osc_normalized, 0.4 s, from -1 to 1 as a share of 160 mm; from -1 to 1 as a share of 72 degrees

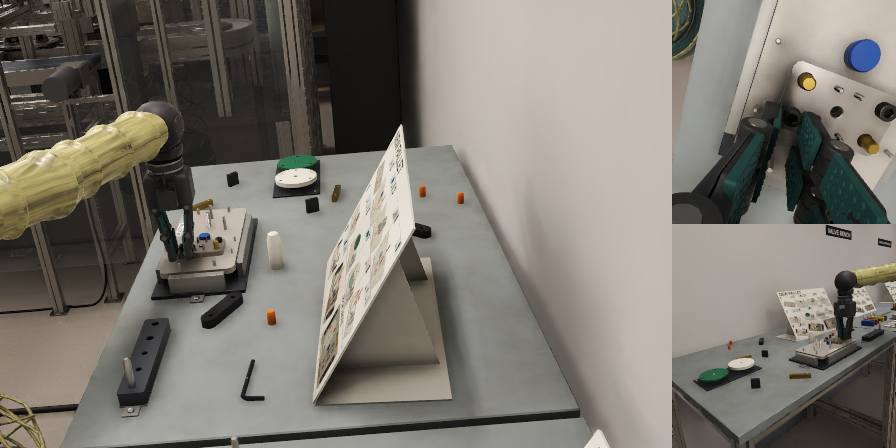R 560 -398 72, 0 1 -100, 90 -43 0, 16. Base. Camera 227 -1653 672, 42 80 -42, 86 -50 -8

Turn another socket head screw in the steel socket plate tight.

[-0.039, 0.035, 0.004, 0.001, 0.001, -0.363, 0.98, 0.000, 0.000, 0.000]
